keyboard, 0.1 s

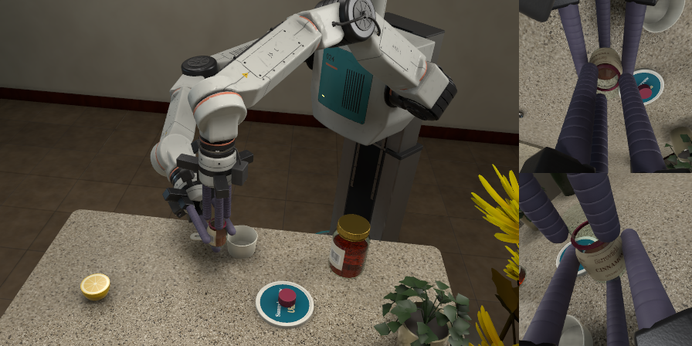R -54 676 761, 48 27 -83, -68 -48 -55, 48. L -54 621 762, 0 100 0, 76 0 65, 28. Camera 791, 3 56 83, 100 -5 0

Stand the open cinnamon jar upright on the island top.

R> x16 L> x6
